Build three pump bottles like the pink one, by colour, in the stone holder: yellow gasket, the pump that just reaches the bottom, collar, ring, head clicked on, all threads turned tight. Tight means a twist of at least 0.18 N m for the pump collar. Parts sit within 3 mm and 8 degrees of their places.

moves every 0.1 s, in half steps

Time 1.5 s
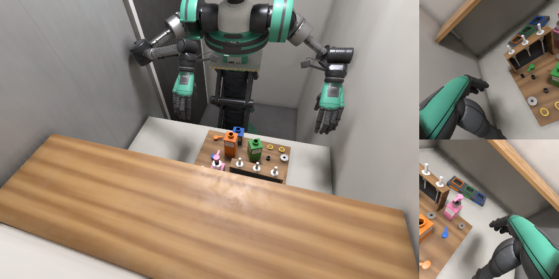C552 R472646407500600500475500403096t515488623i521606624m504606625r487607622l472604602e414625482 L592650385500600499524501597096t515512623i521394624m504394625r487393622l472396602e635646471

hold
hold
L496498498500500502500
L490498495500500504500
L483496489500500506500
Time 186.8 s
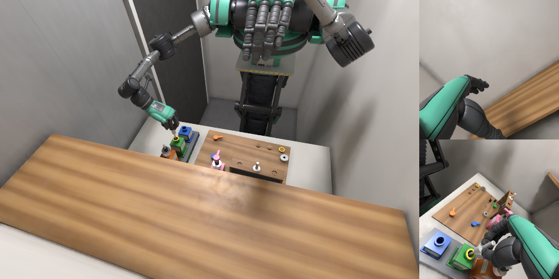C552 R449660395502600502595498469002t515537624i524555626m506553624r490542560l479540555e440619479 L519558349485587452525550583096t515512623i521394624m504394625r487393622l472396602e597585396

R501538502
R500528500
R500526500
R500526500
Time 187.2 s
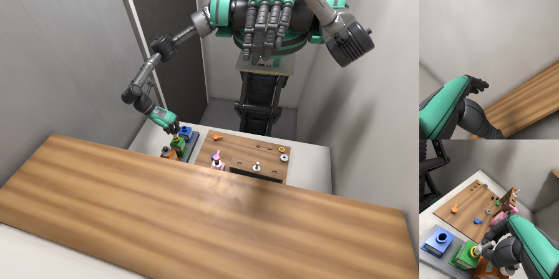C552 R449668396502600502595498469002t515537624i524555626m506553624r490542560l479540555e441621479 L519558349485587452525550583096t515512623i521394624m504394625r487393622l472396602e597585396

R500526500
R501526502
R501526502
R500526500
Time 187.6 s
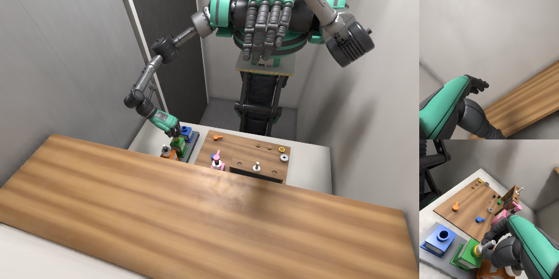C552 R449672396502600501595498470002t515537624i524555626m506553624r490542560l479540555e442623479 L519558349485587452525550583096t515512623i521394624m504394625r487393622l472396602e597585396

R500534500500500500500t502505499i500497500m500498499
R498538501
R498538501t502506498r500500499l500500499
R498538501i499497499
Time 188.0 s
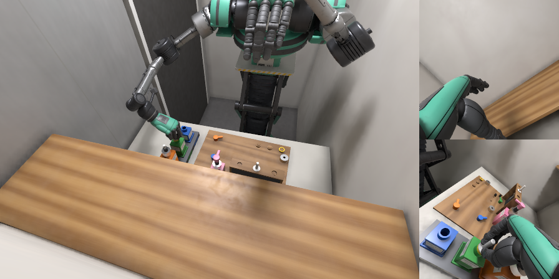C552 R449677396503600501595498469002t515537624i524555626m506552624r490542560l479540555e443625479 L519558349485587452525550583096t515512623i521394624m504394625r487393622l472396602e597585396

R498530501t500506498i499495498m500499500
hold
hold
hold
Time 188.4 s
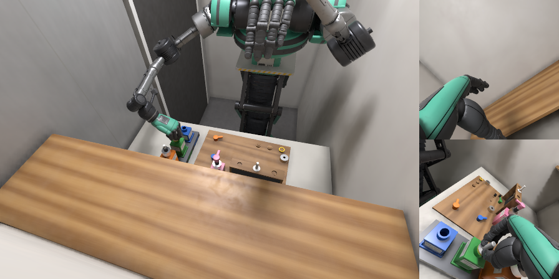C552 R450677395503600500595497469001t514535624i524551625m506551624r490542560l479540554e443625478 L520558350485586452525550583096t515512623i521394624m504394625r487393622l472396602e597586396

R497516502
R497506502t501506499i499499500
R496504501t500502500
Rt500499500i500500499
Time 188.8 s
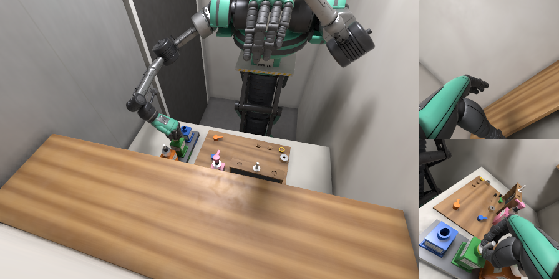C552 R449677395503600501595498470001t514536625i524552625m506552624r490542560l479540554e443625479 L519558349485587452525550583096t515512623i521394624m504394625r487393622l472396602e597586396

R498504501t500497500i500501500m500501500
Rt500497500i500502500m500502500
Rt500496500i500503500m500503500
Rt500494500i501508500m500509500r500500501l500500501
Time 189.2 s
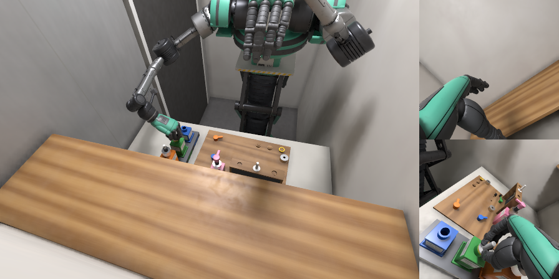C552 R449677395503600501595498470005t513533624i524553625m506553624r490542560l479540554e443625479 L519558349485587452525550583096t515512623i521394624m504394625r487393622l472396602e597585396

Rt501493500i501511500m500511500r500499503l500499502
Ri500512501m500511501r500498503l500499504
Rt501500500i499510501m500505501r500498503l500499504
R501496502t501503500i499505501m500501501r500499503l500500503
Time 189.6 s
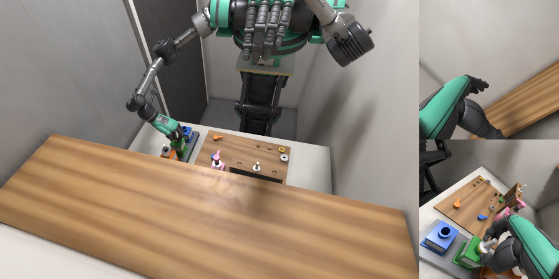C552 R449678396503600501595498469022t514527624i524566625m506563624r490540563l478539558e443625479 L519558349485587452525550583096t515512623i521394624m504394625r487393622l472396602e597585396

R501476502i500498500
R504452499t500497500i500501500m500505501
R518434494t500490500i500507500m500510500r500501501l501500501
R540432494500502500500t500488500i500511500m500511500
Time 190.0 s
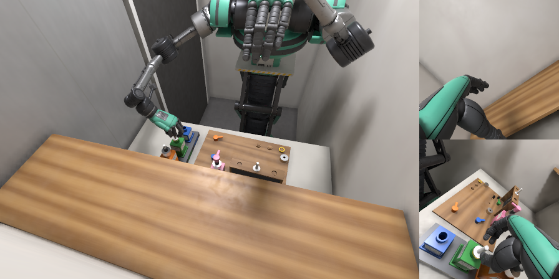C552 R451670395502600501595498470027t515526625i524568625m506568625r490540565l478539559e442623479 L519558349485587452525550583096t515512623i521394624m504394625r487393622l472396602e597585396

R568460489500506500500m500508500e493490505
R592496484500508500500
R604518480500508500500i500501500
R605522479500508500500
